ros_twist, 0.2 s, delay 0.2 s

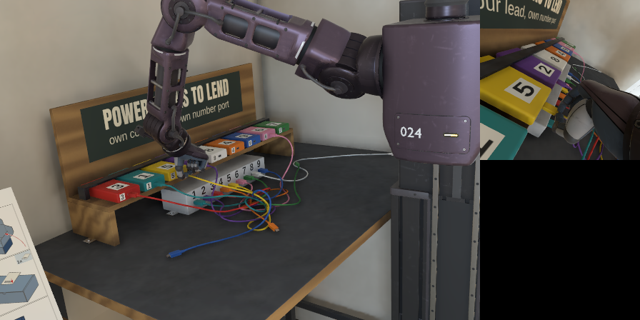R 77 -582 937, -9 -27 -96, -99 8 7, 0, tips 13 32 90, 16 45 92, 6 38 53, -8 36 47, -18 35 43. Base. Camera 940 241 1322, -76 -58 -29, -58 81 -9

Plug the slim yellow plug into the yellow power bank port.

twist: {linear: {x: -0.006, y: 0.011, z: -0.003}, angular: {x: 0.00, y: 0.00, z: 0.00}}
gripper: {position: 0.013}
thumb: {thumb_x: 0.003, thumb_y: -0.018, thumb_z: 0.002}
index: {index_x: -0.001, index_y: 0.025, index_z: 0.000}
middle: {middle_x: 0.000, middle_y: 0.004, middle_z: 0.005}
ring: {ring_x: 0.000, ring_y: -0.001, ring_z: 0.005}
little: {little_x: 0.002, little_y: -0.002, little_z: 0.005}
cmd_vel: {linear: {x: 0.000, y: 0.000}, angular: {z: 0.00}}
